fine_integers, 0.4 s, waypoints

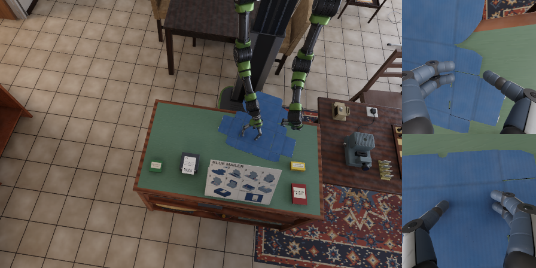R 578 2 21, 56 -16 -81, -20 -98 6, 75, tips 0 -44 145, 12 46 147, -12 49 145. L 477 250 78, -29 -17 -94, 14 97 -22, 44, tips 0 31 129, 12 -30 131, -12 -30 131. Base. Camera 1463 -293 1797, -43 -2 -90, -16 99 5
57828,244,2149,28711,-2597,9106,7501,0,-4448,14493,1152,4584,14687,-1151,4943,14535,47673,25047,7798,-2426,-28358,2841,4382,0,3105,12909,1151,-2987,13059,-1152,-2987,13059,0,0,0

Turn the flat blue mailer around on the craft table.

57379,-74,675,28765,-2589,8796,7708,0,-4933,14578,1152,4618,14687,-1152,4187,14816,47917,25039,7273,-2418,-28319,2841,4424,0,3150,12924,1151,-2999,13044,-1151,-2999,13044,26,11,0
